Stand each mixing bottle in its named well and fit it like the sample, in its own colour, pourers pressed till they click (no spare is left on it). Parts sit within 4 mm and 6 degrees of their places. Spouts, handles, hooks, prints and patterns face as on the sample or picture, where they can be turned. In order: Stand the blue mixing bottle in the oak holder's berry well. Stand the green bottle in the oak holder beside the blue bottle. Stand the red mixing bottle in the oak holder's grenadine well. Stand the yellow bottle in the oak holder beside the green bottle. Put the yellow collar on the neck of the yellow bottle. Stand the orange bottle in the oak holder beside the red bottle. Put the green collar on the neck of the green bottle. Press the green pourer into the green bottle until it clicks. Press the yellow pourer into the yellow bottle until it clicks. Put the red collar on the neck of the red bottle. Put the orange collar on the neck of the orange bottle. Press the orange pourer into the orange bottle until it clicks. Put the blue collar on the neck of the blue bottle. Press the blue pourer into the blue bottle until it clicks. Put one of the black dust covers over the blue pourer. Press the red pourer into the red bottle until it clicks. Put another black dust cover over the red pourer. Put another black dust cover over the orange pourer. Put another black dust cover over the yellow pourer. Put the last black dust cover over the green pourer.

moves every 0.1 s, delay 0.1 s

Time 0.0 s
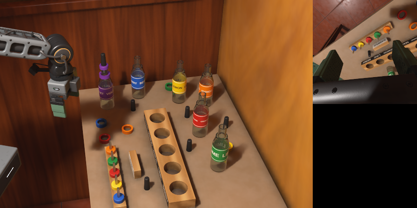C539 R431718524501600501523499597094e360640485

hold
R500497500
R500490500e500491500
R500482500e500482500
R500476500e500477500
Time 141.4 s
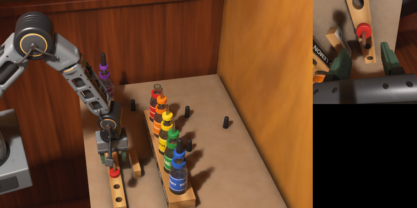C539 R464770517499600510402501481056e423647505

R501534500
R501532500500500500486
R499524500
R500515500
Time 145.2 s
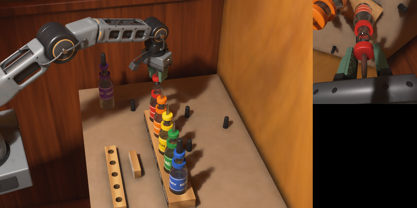C539 R501735584507599508422500563032e428669534

hold
R500503500
R500508500
R500511500
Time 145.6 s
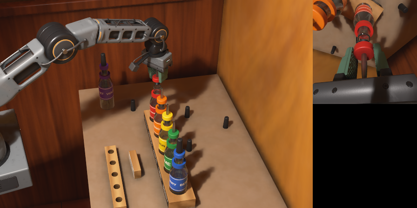C539 R501736584507599508422500563032e428670534

R500512500
R500512500
R500512500
R500514500
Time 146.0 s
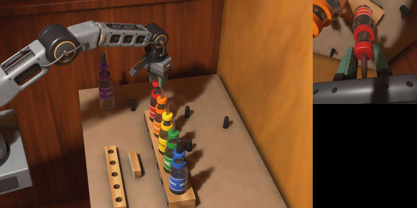C539 R501741584507599508422500563032e429671535

R500516500
R500518500
R500522500
R500523500
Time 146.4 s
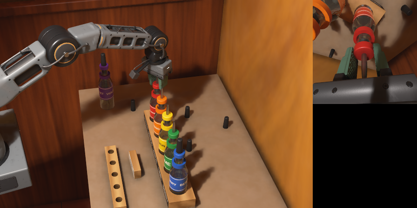C539 R501742584508599509422501563032e429673535

hold
hold
R500515500
R500507500
R499501500
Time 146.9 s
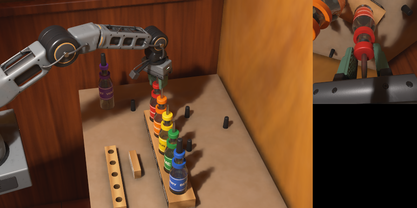C539 R501743584508599508422501563032e429672535

R499497500
R500496500
hold
hold
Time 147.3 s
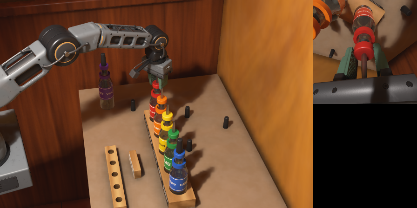C539 R501742584507599508422500563032e429672535

R500498500
hold
R500500500
R500502500500500500524
hold
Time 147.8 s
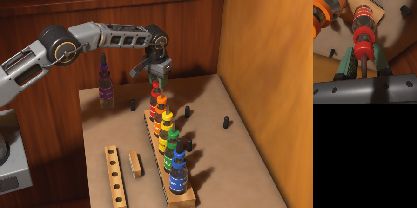C539 R501742584507599508422500563032e429672535

hold
hold
hold
hold
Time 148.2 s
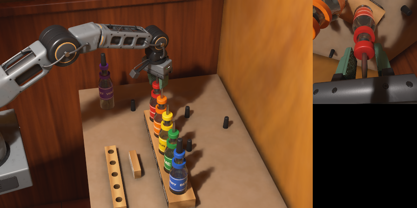C539 R501742584507599508422500563041e429672535

hold
R499501499
hold
R500500500
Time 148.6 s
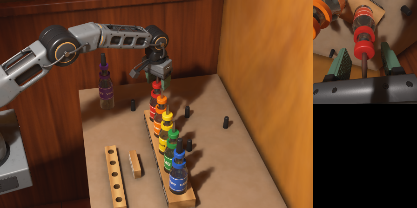C539 R501742584507599508422500563056e429672535

hold
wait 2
R500494500
R500486500
R500473499
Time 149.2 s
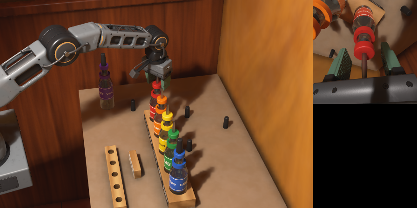C539 R501742584507599508422500563056e429672535

R499463499
R496456498
R492457496
R488468492
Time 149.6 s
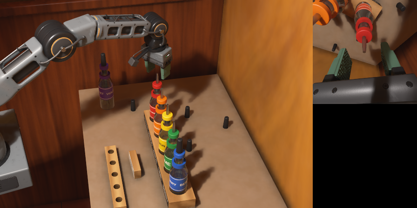C539 R501727584507599508422500563056e427666534

R484483488
R481493487
R481499488
R487506492
